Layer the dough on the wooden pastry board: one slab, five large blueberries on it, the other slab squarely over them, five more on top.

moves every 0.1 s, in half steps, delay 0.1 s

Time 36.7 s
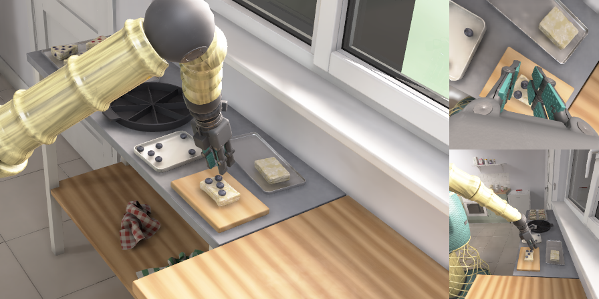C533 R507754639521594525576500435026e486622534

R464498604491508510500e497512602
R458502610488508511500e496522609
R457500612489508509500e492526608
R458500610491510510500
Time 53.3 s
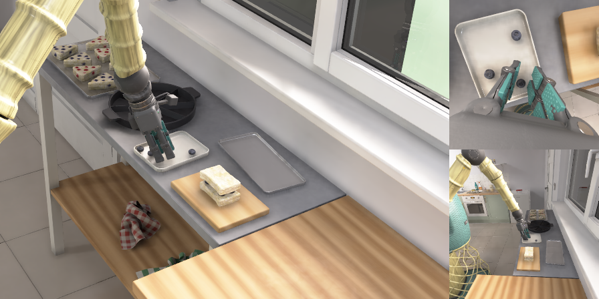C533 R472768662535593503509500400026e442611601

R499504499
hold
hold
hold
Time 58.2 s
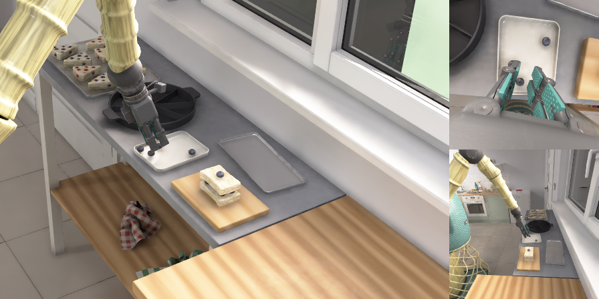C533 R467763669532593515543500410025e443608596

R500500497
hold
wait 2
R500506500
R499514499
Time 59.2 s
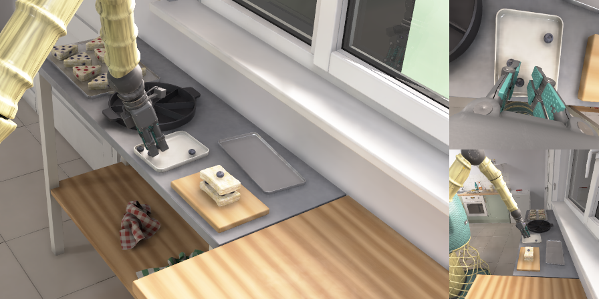C533 R467767669532593515543500410025e441610601

hold
hold
hold
R499496499
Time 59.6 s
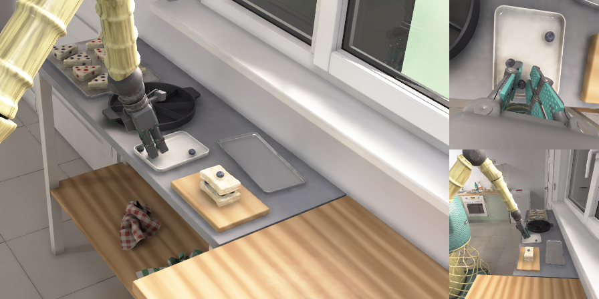C533 R467768669532593515543500410018e441611601

R500484497
R507468493
R528442471500502500500e533470430
R551422446500504500500
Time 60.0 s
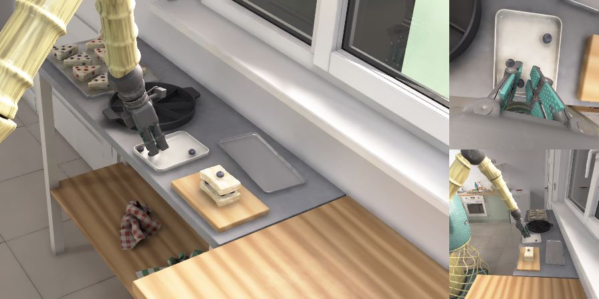C533 R469761666533593515543500410018e444607593

R568420427501504501500
R577430416500506500500
R581454415499506501500e547482387
R581478415499506501500e548496401
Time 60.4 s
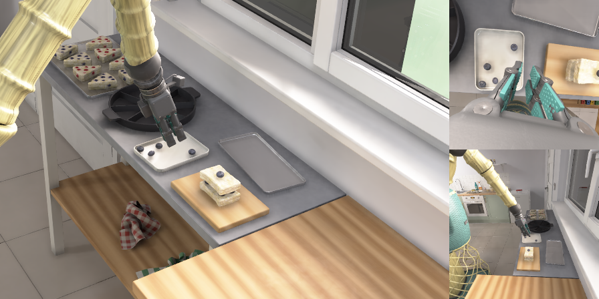C533 R485746648532594514539501408018e454599567

R583494413e540502415
R579500418499506499500e535506427
R563506433e528508447
R547516451499504499500
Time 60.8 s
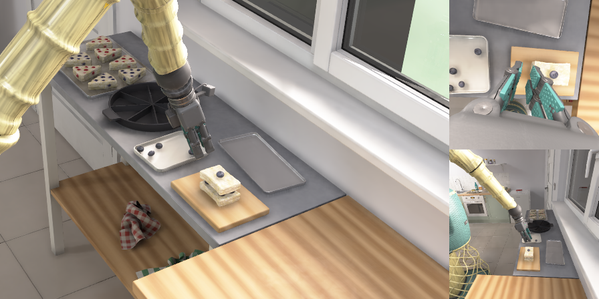C533 R500746632532594513536501407018e463600550

R525524474
R507524493
R500516500
R499508501
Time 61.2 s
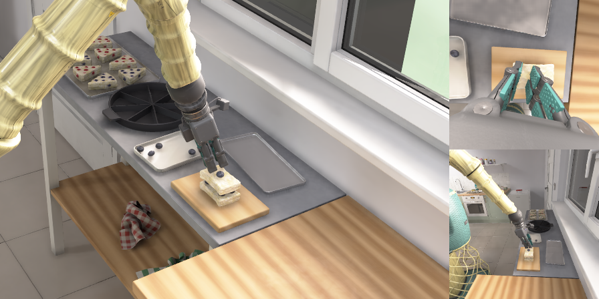C533 R505751627533594512535500406018e464602551

hold
hold
hold
hold
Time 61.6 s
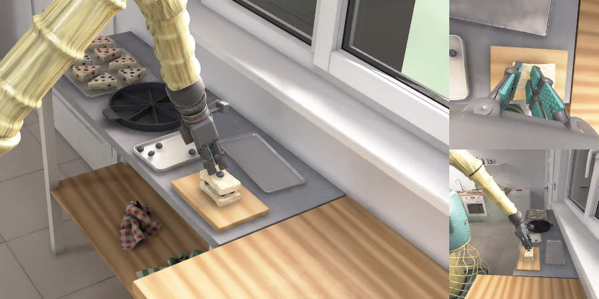C533 R505752627533594512535500406018e464602552

hold
hold
hold
hold
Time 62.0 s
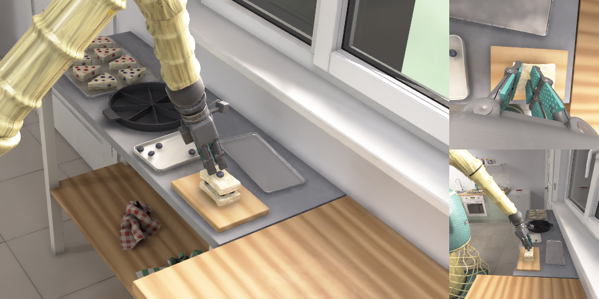C533 R505752627533594512535500406018e464602552

R497484503500502500505
R492470506500506500500
R474470523500522500500
R457480542500540500500
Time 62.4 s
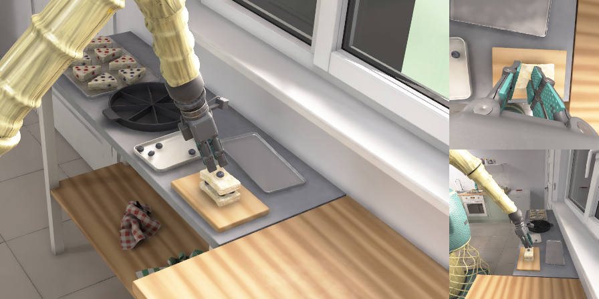C533 R504748628533594511531500405023e461599553

R444492560499552499500
R434498565497558500500e442498604
R432500565499562501500e447506595
R433502563500562500500e450512592
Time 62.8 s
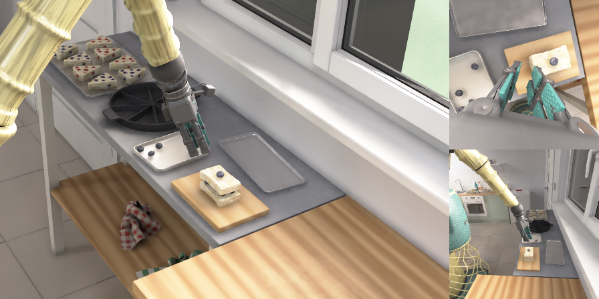C533 R491746641535594496491500400023e448598575

R434512565500562500500
R433524566500562500500
R433546563500562500500
R436560560500558500500
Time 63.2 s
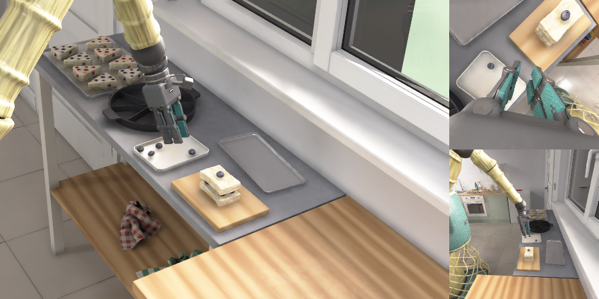C533 R475751657529593479441500419023e438605596

R448560550500548500500
R462550536500534500500
R481532518501518501500
R495516506501506501500
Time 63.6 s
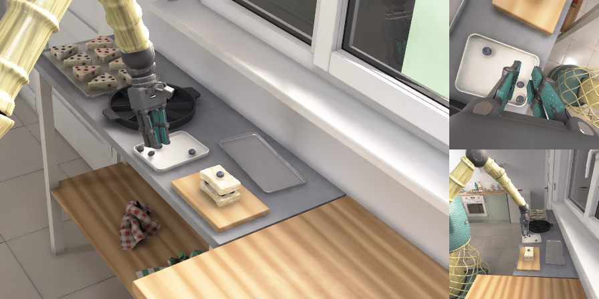C533 R466762665522593471422500438023e434614610

hold
hold
hold
R499506499
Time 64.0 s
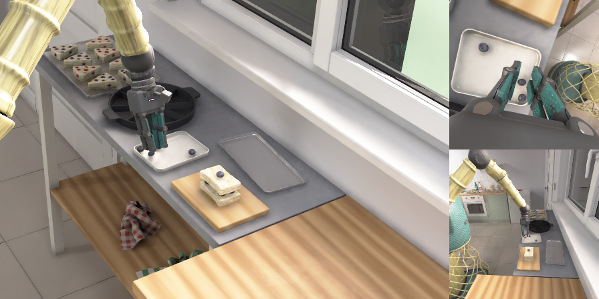C533 R466763665522593472421500439023e434615610

R499514499
R500522500
R500522500
R499516499
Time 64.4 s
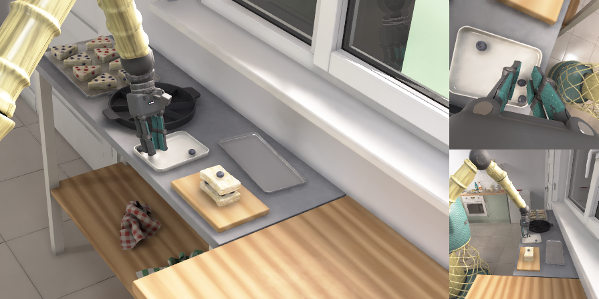C533 R466767665522593472421500439023e435617612

R499508499500500500495
hold
hold
hold
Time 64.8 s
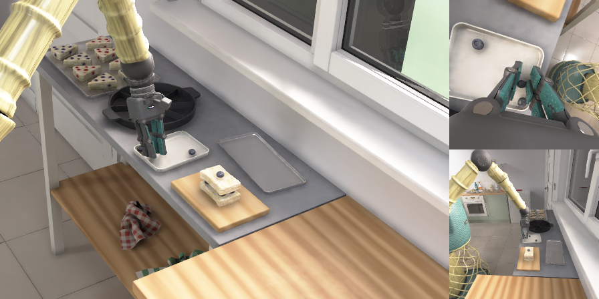C533 R466768665522593472421500439019e435618613

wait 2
R500498500
R500486500
R504470496500496500500
R521444479500480500500
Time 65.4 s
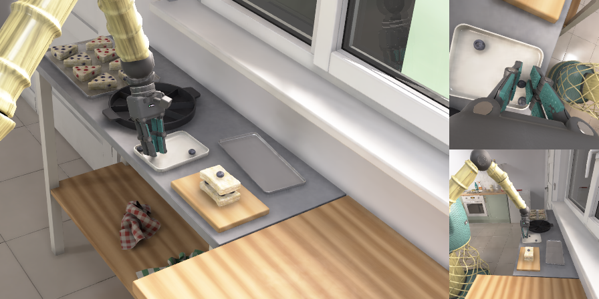C533 R466765665522593472422500438019e434616611

R542422459501464499500
R558418444501452499500e524436404
R566428435500444500500
R568454435499442501500
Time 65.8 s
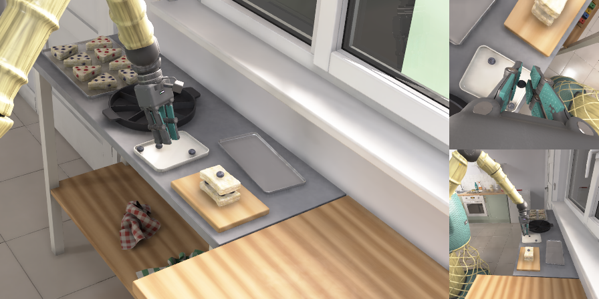C533 R478748653530594482448500415019e439602591

R568478435500442500500
R568492435500442500500
R567496434500442500500
R567498434501442499500
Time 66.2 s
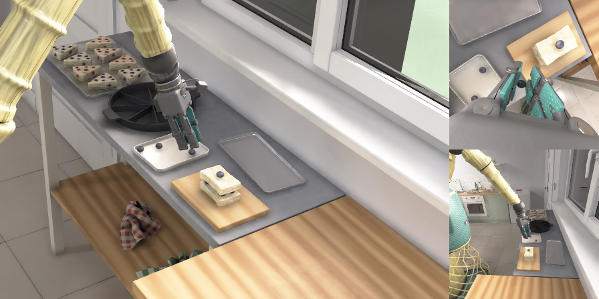C533 R493746639535594497490500400019e450598570

R563502438501444499500e557504400
R550508450499456499500e553512416
R536514462499468499500e539514447
R519522482500482500500
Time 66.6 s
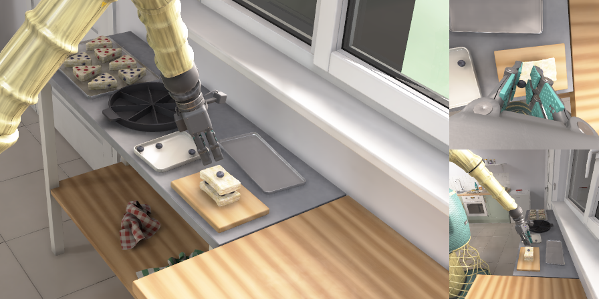C533 R504748628534594509525500403019e461600552

R504522496
R500516500
R500508500
hold
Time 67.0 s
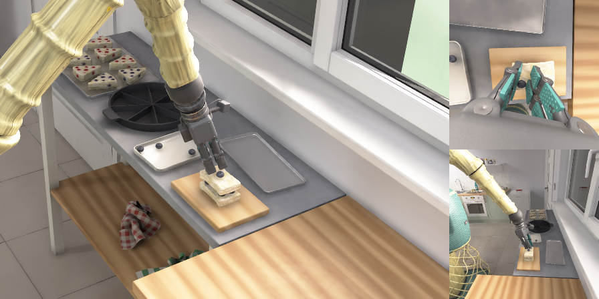C533 R505751627533594510527500404019e463601554

hold
R499500501
hold
hold
